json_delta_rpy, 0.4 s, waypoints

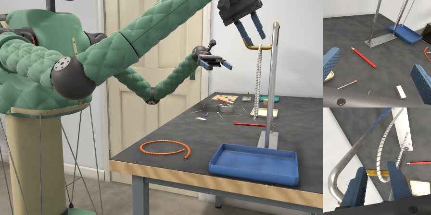R 966 19 342, 40 32 -86, -90 -6 -44, 32. L 683 438 224, 76 -59 -27, -60 -80 4, 110. Camera 1230 -887 318, -54 82 -20, 84 55 0

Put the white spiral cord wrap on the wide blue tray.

{"right": {"position": {"x": 11.6, "y": 9.9, "z": -28.3}, "rotation": {"roll": -0.2, "pitch": 0.1, "yaw": -0.1}, "grip": 0.25}, "left": {"position": {"x": 0.4, "y": -0.1, "z": -0.2}, "rotation": {"roll": 0.1, "pitch": -0.1, "yaw": 0.0}}}
